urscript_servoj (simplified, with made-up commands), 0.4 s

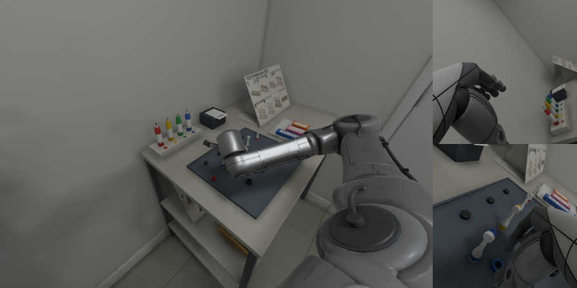R joints 46 76 -66 133 37 -100 133, 544 -389 33, 10 2 -99, 47 -88 3, 17, tips 16 27 122, 17 74 123, 7 47 80, -11 44 71. L joints 42 31 23 133 79 -93 4, 561 225 369, 42 -51 -75, -44 61 -66, 104, tips 9 10 133, 25 -112 135, 6 -113 135, -11 -113 131. Torso joints 677. Base. Head -32 37. Camera 128 -47 550, 67 -42 -61, -53 -85 0
right: servoj([0.7962, 1.3195, -1.1562, 2.3190, 0.6533, -1.7376, 2.3200])
right: rq_move(213)
right: set_thumb([0.016, 0.027, 0.122])
right: set_index([0.017, 0.074, 0.123])
right: set_middle([0.007, 0.047, 0.080])
right: set_ring([-0.011, 0.044, 0.071])
left: servoj([0.7388, 0.5435, 0.4101, 2.3175, 1.3875, -1.6279, 0.0680])
left: rq_move(0)
left: set_thumb([0.009, 0.010, 0.133])
left: set_index([0.025, -0.112, 0.135])
left: set_middle([0.006, -0.113, 0.135])
left: set_ring([-0.011, -0.113, 0.131])
set_torso([0.677])
set_base([0.000, 0.000, 0.0000])
set_head([-0.5602, 0.6470])

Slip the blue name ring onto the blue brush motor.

right: servoj([0.7656, 1.2934, -1.1762, 2.2896, 0.6050, -1.7173, 2.3273])
right: rq_move(214)
right: set_ring([-0.011, 0.043, 0.071])
set_base([0.000, 0.000, 0.0003])
set_head([-0.5591, 0.6469])
